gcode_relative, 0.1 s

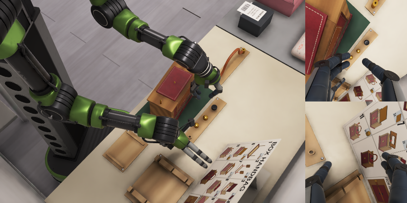R 585 -192 879, 65 -6 -76, 58 -61 54, 120, tips 0 -69 145, 12 68 146, -12 68 146. L 578 27 928, 3 -4 -100, 99 10 2, 28, tips 0 23 145, 12 -22 146, -12 -22 146. Base. Camera 587 -662 2039, -15 48 -86, 97 23 -4

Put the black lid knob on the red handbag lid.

T1 G91 G1 X0.1 Y-0.4 Z-0.1 A-0.1 B0.1 C-0.1 S120.0
T2 G91 G1 X9.6 Y5.8 Z-17.0 A0.5 B0.2 C-0.7 S27.9
